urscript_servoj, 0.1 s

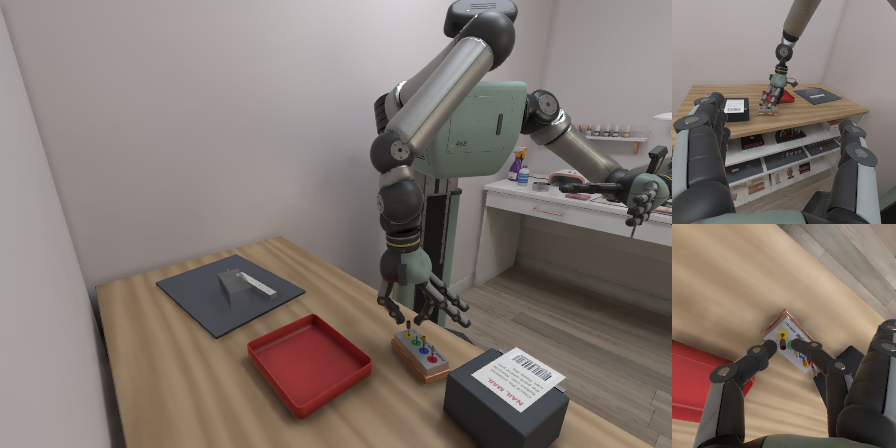R joints 116 -8 134 105 52 13 118, 499 -377 73, 4 11 -99, 49 87 12, 16, tips 0 -17 145, 23 101 130, 0 16 147, -23 100 132. L joints 27 44 -21 112 -57 31 143, 479 50 267, 0 -100 -7, -100 -1 6, 126, tips 0 76 145, 23 -74 147, 0 -74 147, -23 -74 147. Torso joints 692. Base. Camera 988 -640 453, -92 23 -33, 25 97 -1
servoj([2.0264, -0.1423, 2.3410, 1.8351, 0.9158, 0.2312, 2.0602]) # right
rq_move(224) # right
set_thumb([0.000, -0.017, 0.145]) # right
set_index([0.023, 0.101, 0.130]) # right
set_middle([0.000, 0.016, 0.147]) # right
set_ring([-0.023, 0.100, 0.132]) # right
servoj([0.4640, 0.7731, -0.3607, 1.9590, -0.9917, 0.5361, 2.4927]) # left
rq_move(0) # left
set_thumb([0.000, 0.076, 0.145]) # left
set_index([0.023, -0.074, 0.147]) # left
set_middle([0.000, -0.074, 0.147]) # left
set_ring([-0.023, -0.074, 0.147]) # left
set_torso([0.692])
set_base([0.000, 0.000, 0.0000])

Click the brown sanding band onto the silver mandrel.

servoj([2.0341, -0.2176, 2.3332, 1.8363, 0.8730, 0.2731, 2.1152]) # right
rq_move(223) # right
set_thumb([0.000, -0.018, 0.145]) # right
set_index([0.023, 0.103, 0.130]) # right
set_middle([0.000, 0.015, 0.147]) # right
set_ring([-0.023, 0.104, 0.127]) # right
servoj([0.4640, 0.7735, -0.3606, 1.9583, -0.9918, 0.5370, 2.4922]) # left
